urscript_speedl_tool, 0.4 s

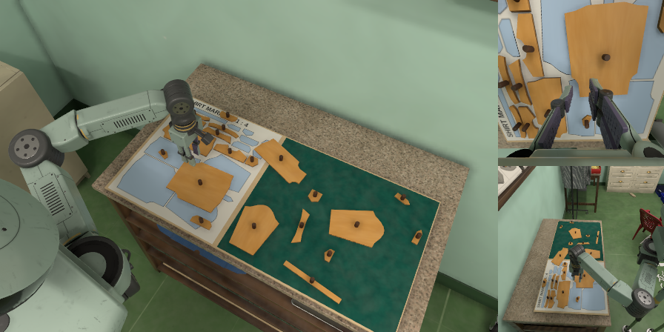R -187 966 678, 0 100 1, -52 1 -85, 28. Base. Camera 1042, -1 84 55, 100 2 0

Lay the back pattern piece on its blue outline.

speedl(in_tool([0.098, 0.102, 0.027, -0.01, -0.01, -0.06]), a=5)
rq_move(196)
set_base([0.000, 0.000, 0.000])
